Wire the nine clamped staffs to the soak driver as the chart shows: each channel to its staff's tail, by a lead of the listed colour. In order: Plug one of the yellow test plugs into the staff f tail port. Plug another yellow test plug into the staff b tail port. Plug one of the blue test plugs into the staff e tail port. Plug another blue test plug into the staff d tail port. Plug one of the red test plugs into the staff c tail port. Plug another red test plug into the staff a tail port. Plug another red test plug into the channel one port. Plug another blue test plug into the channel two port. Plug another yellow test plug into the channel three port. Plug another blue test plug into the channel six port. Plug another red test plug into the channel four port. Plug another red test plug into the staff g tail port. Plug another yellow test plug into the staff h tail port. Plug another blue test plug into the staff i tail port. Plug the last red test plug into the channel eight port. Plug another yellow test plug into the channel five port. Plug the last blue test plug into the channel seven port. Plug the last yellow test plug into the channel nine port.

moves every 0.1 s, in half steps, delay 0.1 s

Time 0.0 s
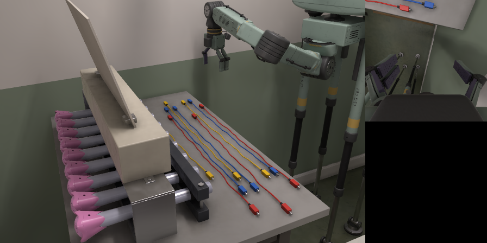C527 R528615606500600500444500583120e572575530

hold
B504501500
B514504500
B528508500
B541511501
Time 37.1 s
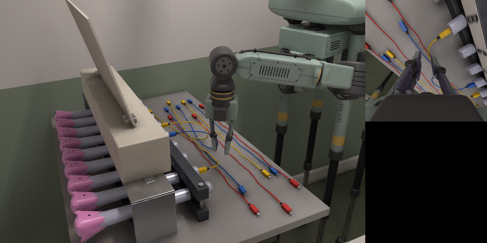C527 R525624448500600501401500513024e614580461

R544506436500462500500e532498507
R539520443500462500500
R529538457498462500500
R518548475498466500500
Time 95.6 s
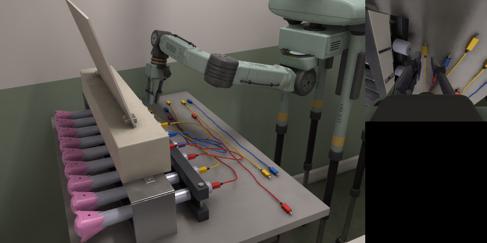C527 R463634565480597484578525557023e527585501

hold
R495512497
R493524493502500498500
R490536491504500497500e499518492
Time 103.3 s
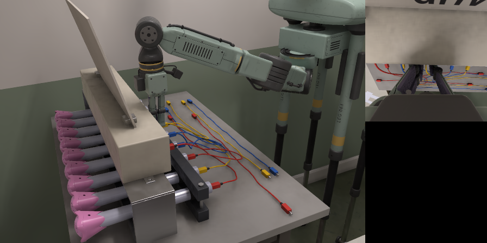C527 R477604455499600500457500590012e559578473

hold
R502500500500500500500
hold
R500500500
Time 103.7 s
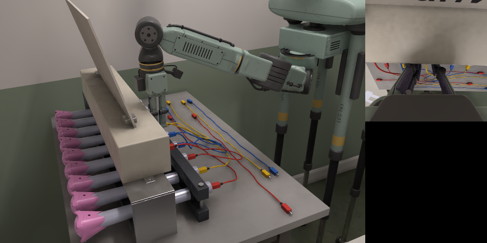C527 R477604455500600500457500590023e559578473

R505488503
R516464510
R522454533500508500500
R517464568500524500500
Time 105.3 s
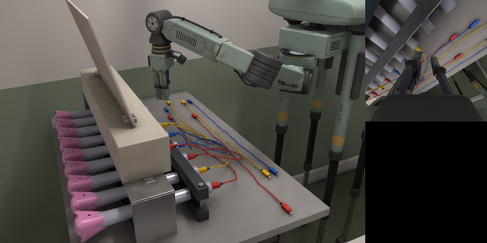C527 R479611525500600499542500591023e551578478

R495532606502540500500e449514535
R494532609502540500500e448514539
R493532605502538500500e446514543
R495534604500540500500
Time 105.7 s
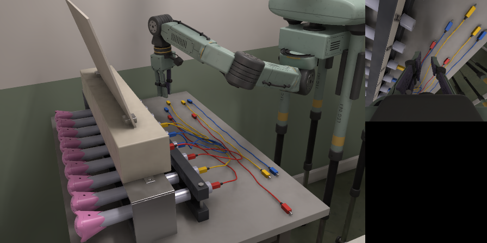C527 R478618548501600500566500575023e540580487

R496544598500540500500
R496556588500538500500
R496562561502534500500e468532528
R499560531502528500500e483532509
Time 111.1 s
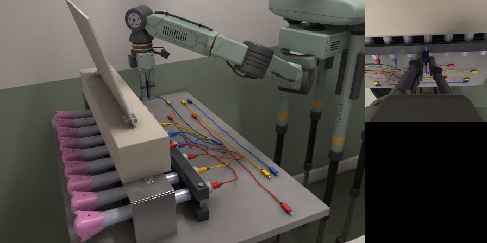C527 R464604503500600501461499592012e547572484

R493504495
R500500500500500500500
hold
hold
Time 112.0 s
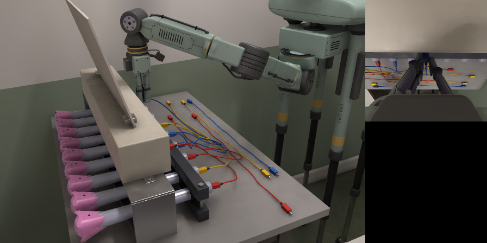C527 R461605501500600500459500591012e546573485

R489500496
R489500496
R489500496
R487500496
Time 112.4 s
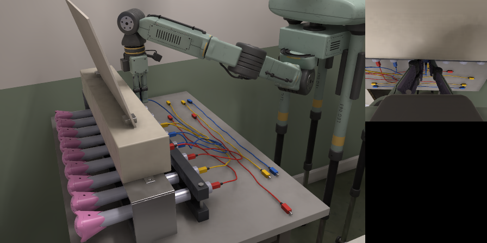C527 R459605500500600500458500591012e544573487

R487500494
R485500494
R483500493
R480500491
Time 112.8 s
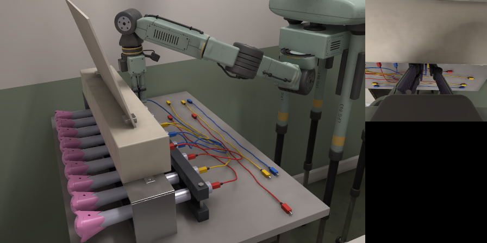C527 R458605500501600500458501591012e542574488

R483500493
R498502500500500500500
R498502500498500502500
hold
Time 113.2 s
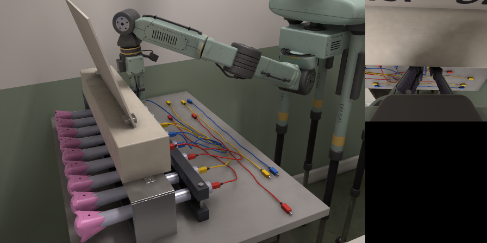C527 R458605500502600500458501591012e541574489

R498500498500500502500
hold
hold
R498500500
R500500500501498504500
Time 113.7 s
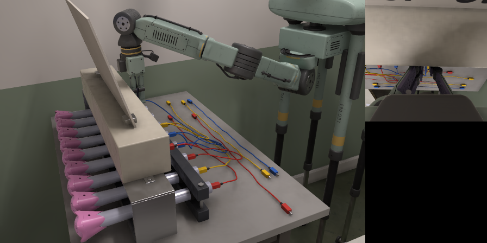C527 R458605500501600500458501591012e541574488

R502500502
hold
hold
R502500502500500498511
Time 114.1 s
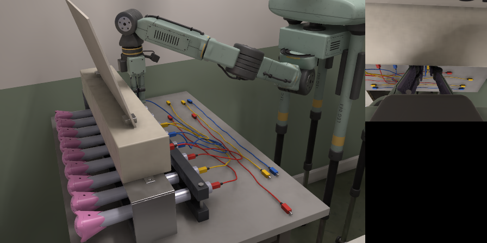C527 R458605500499600500457500590012e543574487

hold
hold
hold
R502496500
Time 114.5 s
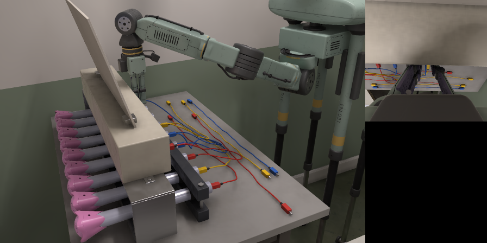C527 R458605500500600500457500590023e542574487

R509478505
R518460511500502500500
R527460526500514500500
R531474539500526500500
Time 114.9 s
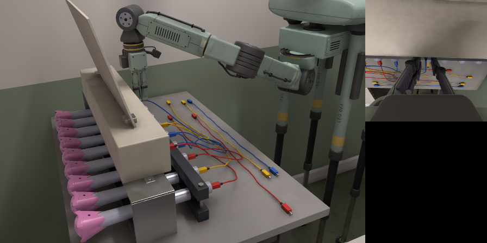C527 R461600501500600500458500591023e544571487

R529490550500534500500e517490491
R527502552500536500500e513494492
R525510555500538498500e507502493
R523514555500538498500e503508493
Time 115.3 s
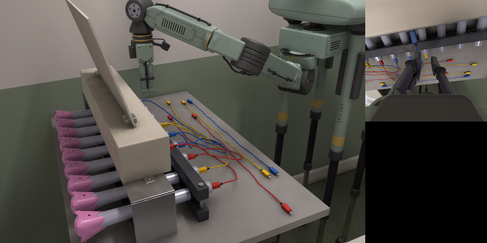C527 R467598512499600499482501598023e547570485

R523516553502536500500e501508494
R523516553502536500500
R523514553500536500500
R521516555500538498500
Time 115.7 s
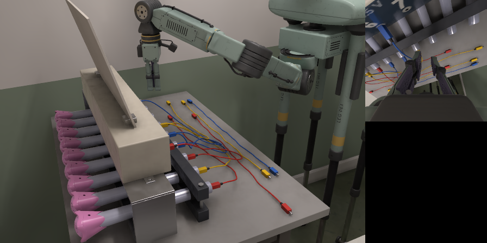C527 R472602523500600499509501600023e547572484

R521518553502538498500
R521522553502538500500
R520526549500536500500e494512499
R520530549500536500500e492514499
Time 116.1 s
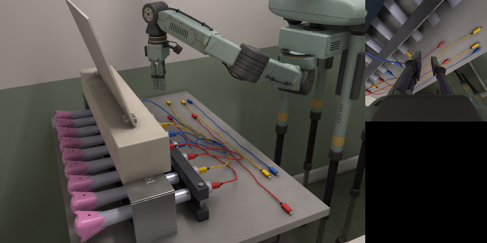C527 R476606534500600499536501593023e545575484

R520534545500536500500e490518500
R517540540500536500500e488524498
R513548530502536498500e487530496
R510552525502536498500e489534494
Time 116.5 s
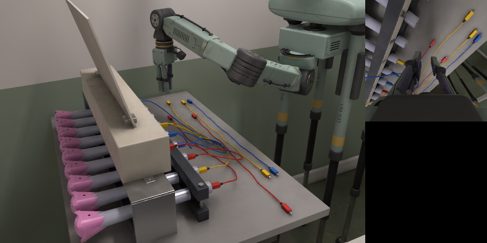C527 R480614543499600499559501581023e543580484

R507558517500538500500e491536493
R504558512500536500500e499522492
R503558506500536500500e507508491
R502554500500534500500e507508491
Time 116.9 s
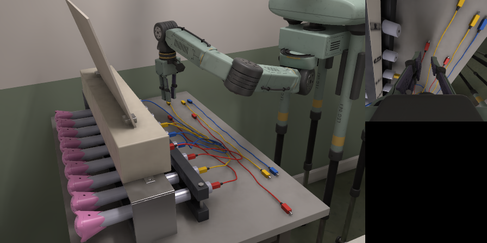C527 R481626547500600499579501562023e542585483

R500544498500528500500
R500532500502520500500
R500518502500510500500
hold
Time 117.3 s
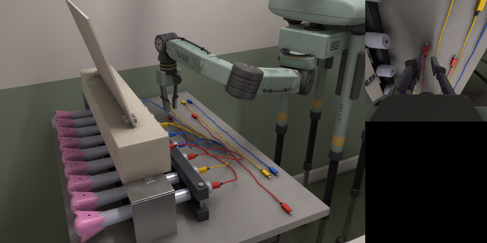C527 R482635547500600500589500546023e542588481

hold
hold
hold
R500512498502504500500
R499524496502506500500
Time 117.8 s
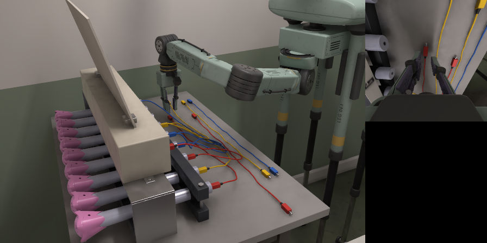C527 R482636547500600499589501545023e542589481

R497536496502508500500
R498538498500506500500
R500534500500504500500
R500524500
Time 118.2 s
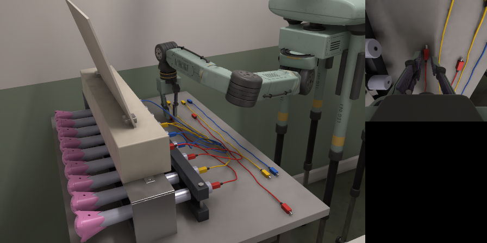C527 R481643546500600500591500541023e542594480

R500512500e502502498
R500504500e504496497
hold
hold
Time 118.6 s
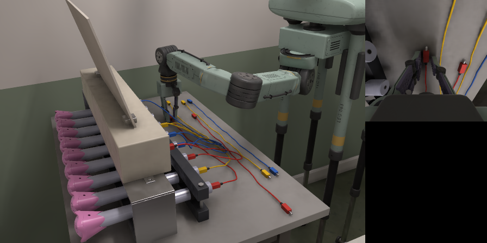C527 R481645546500600500591500541023e542594480

R500500500500500500477
hold
hold
hold
hold
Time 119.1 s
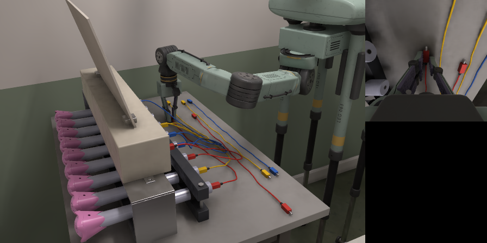C527 R481645546500600500591500541013e542594480

hold
hold
hold
R502476498
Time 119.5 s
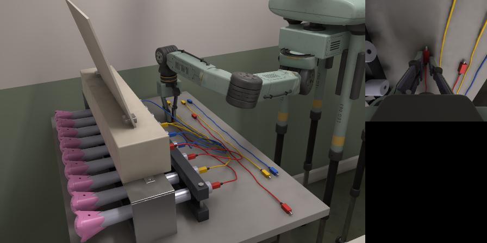C527 R481645546500600500591500541012e542594480

R501450496500496500500
R503428493500482500500e509458505
R503418491500470500500e511450506
R505412491500464500500e513448508
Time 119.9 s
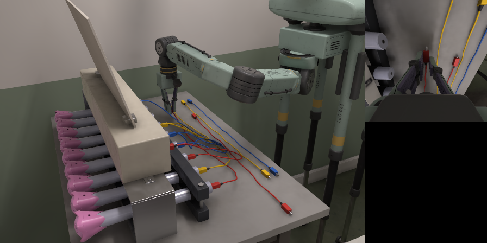C527 R482631545499600500586500551012e544586480

R506416487500462500500e513452508
R512422476500462500500e522456500
R520428462500462498500e533460492
R527444445500462498500e547468480
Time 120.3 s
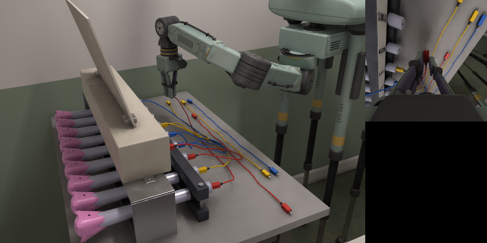C527 R484614540499600500569500573012e549577480

R533464434500462500500e556478470
R534478425500462500500e561488465
R531482420500462498500e561490467
R527484418500462498500e558492472
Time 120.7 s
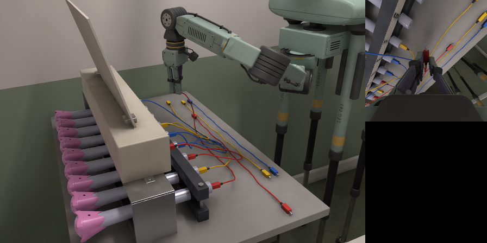C527 R491608525499600500546500589012e561573473

R523484419500464500500e557492476
R518486416500462500500e554494481
R512484417500462498500e544494486
R500484415498462498500e531492493
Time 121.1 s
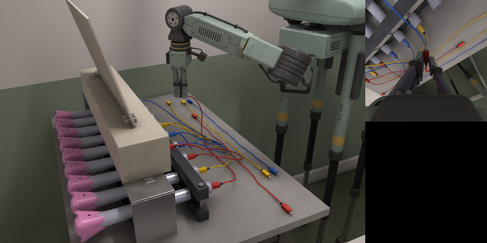C527 R495605507500600501520499598012e572572469

R488484415498462500500e518490497
R474486417498462500500e501492504
R463486425500464500500e486490511
R454490429498462500500
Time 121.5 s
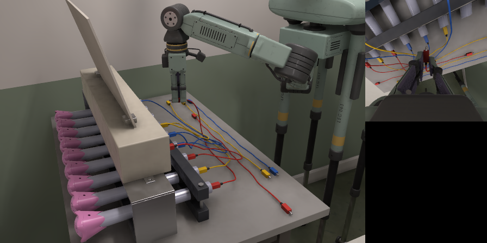C527 R490602490500600501492499600012e573571470

R450494429498462500500
R447506436498464500500
R445516440498466502500
R452520455498476502500e464506514
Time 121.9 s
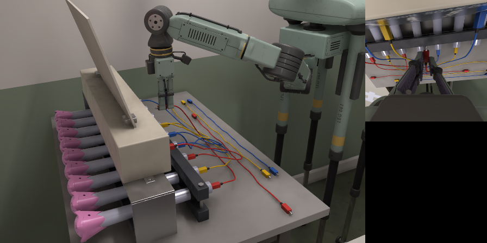C527 R480602476500600501466499594012e565572473

R462520468498486502500
R479512485
R491506497498498500500
hold
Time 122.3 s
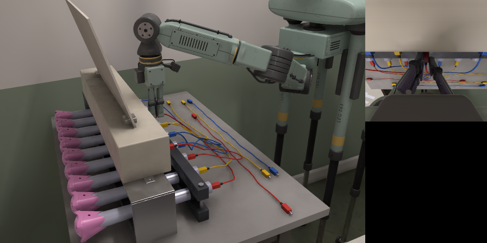C527 R475605472500600500460500591012e561573474

hold
hold
R498500500
R494500499500498500500
R489500498500496500500
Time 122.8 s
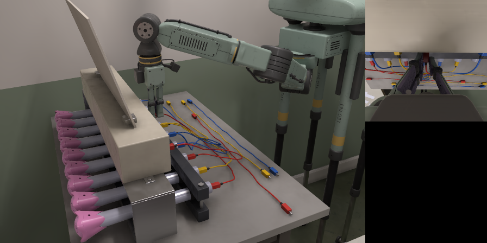C527 R474605472500600500459500591012e560573475

R487502496500496500500
R489500496
R489500496
R487500494
